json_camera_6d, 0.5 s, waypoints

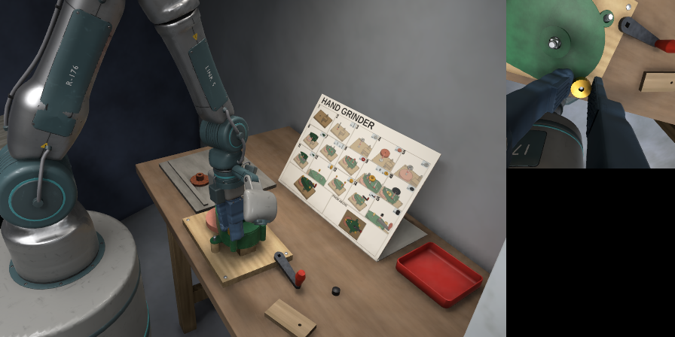R -40 148 977, 8 89 44, 56 33 -76, 24. Base. Camera 759, 1 -84 -54
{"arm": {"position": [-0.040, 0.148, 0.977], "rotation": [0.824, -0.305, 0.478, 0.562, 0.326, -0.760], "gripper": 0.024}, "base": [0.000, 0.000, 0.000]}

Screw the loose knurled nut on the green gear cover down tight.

{"arm": {"position": [-0.054, 0.148, 0.976], "rotation": [0.834, 0.296, -0.465, -0.546, 0.331, -0.770], "gripper": 0.010}, "base": [0.000, 0.000, 0.000]}
